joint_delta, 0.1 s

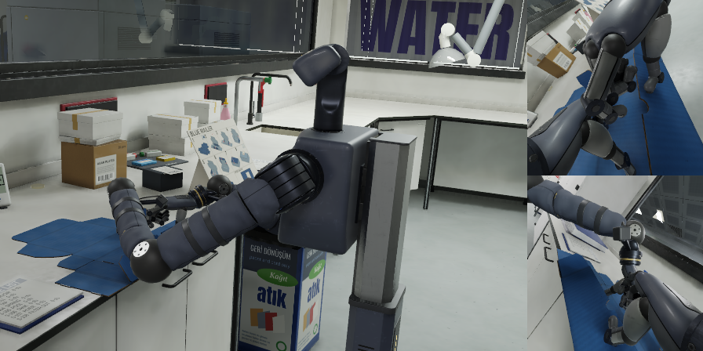R joints 22 18 -34 117 37 -56 -5, 505 27 63, 32 39 -87, 55 67 50, 26, tips 14 19 106, 16 76 108, 6 44 74, -10 40 66, -22 39 60. L joints 51 24 -49 87 65 -71 -21, 573 44 11, 1 -1 -100, -42 91 -1, 76, tips 15 16 121, 15 -106 123, 6 -44 75, -10 -40 66, -22 -39 60. Torso joints 714. Base. Camera -348 1374 622, 37 -90 -23, -92 -39 6

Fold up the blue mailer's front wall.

R473506499563471471530501t500498500i500500500m500499501r500500501l500500500 L497499497494500500497501t501502499i502501501m500500500r500500501l500500500 B500500500
